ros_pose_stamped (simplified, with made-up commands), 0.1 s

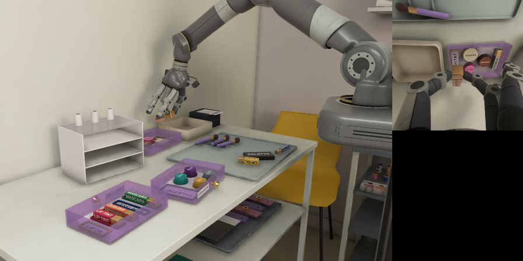R 771 -217 147, 22 -1 -98, 23 97 4, 22, tips 0 -24 175, 30 107 171, 0 21 177, -30 100 175. Base. Camera 91 1086 460, 38 -88 -26, -92 -40 1
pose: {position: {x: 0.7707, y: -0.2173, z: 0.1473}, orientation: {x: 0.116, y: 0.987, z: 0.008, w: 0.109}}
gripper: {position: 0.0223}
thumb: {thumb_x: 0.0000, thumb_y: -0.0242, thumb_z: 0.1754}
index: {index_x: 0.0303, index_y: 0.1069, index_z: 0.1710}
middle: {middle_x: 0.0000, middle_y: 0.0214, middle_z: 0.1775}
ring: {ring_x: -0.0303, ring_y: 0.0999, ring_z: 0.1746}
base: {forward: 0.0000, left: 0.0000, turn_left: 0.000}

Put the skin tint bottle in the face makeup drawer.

pose: {position: {x: 0.7818, y: -0.2237, z: 0.1501}, orientation: {x: 0.068, y: 0.992, z: 0.013, w: 0.109}}
gripper: {position: 0.0078}
thumb: {thumb_x: 0.0000, thumb_y: -0.0114, thumb_z: 0.1713}
index: {index_x: 0.0303, index_y: 0.1066, index_z: 0.1711}
middle: {middle_x: 0.0000, middle_y: 0.0007, middle_z: 0.1697}
ring: {ring_x: -0.0303, ring_y: 0.0998, ring_z: 0.1747}
base: {forward: -0.0001, left: 0.0000, turn_left: 0.000}
